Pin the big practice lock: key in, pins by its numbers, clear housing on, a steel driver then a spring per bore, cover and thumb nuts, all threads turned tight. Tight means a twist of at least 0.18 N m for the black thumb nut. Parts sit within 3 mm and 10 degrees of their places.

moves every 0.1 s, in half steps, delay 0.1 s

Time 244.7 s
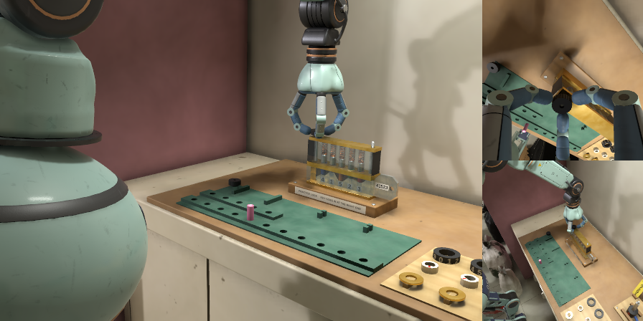C515 R542550503500600500592500462031t500476633i520512632m480512632e498434452

R500500500500390500500
R500500500500390500500
R500500500500390502500
R500500500500390502500
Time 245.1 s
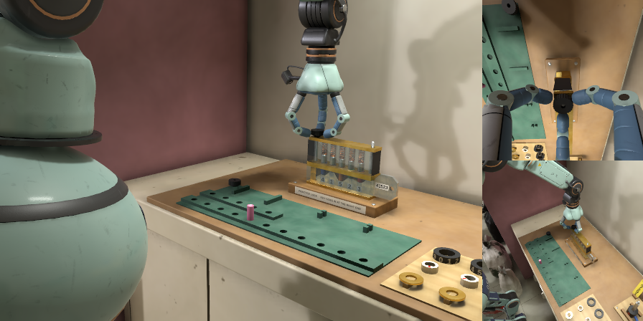C515 R542550503500600500591500542031t500476633i520512632m480512632e498433452

R500500500500390502500
R500500500500390502500
R500500500500390502500
R500500500500390500500
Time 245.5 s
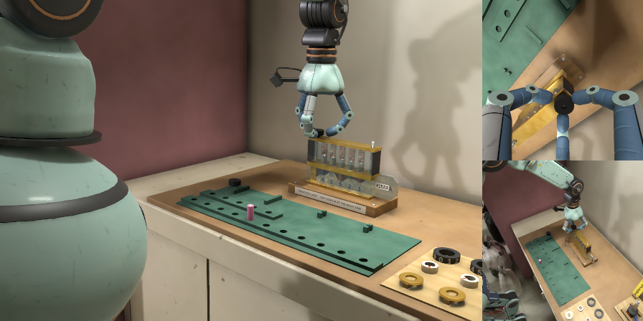C515 R542550503500600500531500595031t500476633i520512632m480512632e498434452

R500500500500390500500
R500500500500388502500
R500500500500390502500
R500500500500392500500
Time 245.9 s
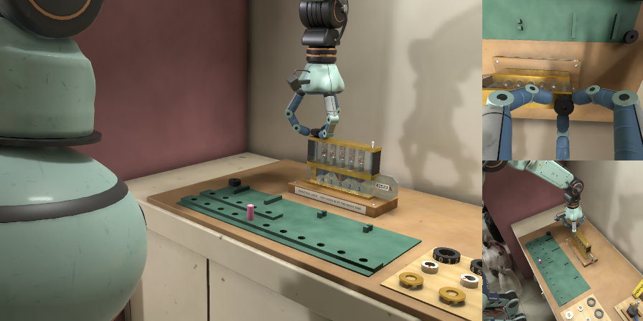C515 R542550503500600500451500587031t500476633i520512632m480512632e498434452

R500500500500390500500
R500500500500390502500
R500500500500390502500
R500500500500388502500
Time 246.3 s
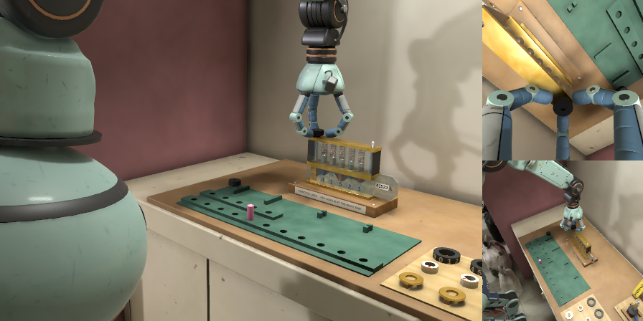C515 R542550503500600500403500523031t500476633i520512632m480512632e498434452

R500500500500390500500
R500500500502390500500
R500500500502398502500
R500500500500434502500
